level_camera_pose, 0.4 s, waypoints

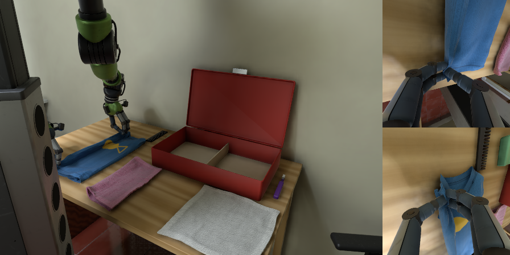R -300 492 1109, 35 91 -21, 79 -41 -46, 0, tips 0 -6 141, 12 7 144, -12 8 144. L -468 492 830, 35 92 -20, 79 -40 -46, 0, tips 0 5 142, 12 -6 145, -12 -6 144. Base. Camera 527, 1 39 92, 100 -2 0
R425623527535591479579459454000t500500500i500500500m500500500 L383623457535592480579460454000t500500500i500500500m500500500 B500500500

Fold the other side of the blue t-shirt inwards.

R423624528536591479579459454000t500513493i500489495m500488495 L381624458535591479579459454000t500485492i500512494m500513493
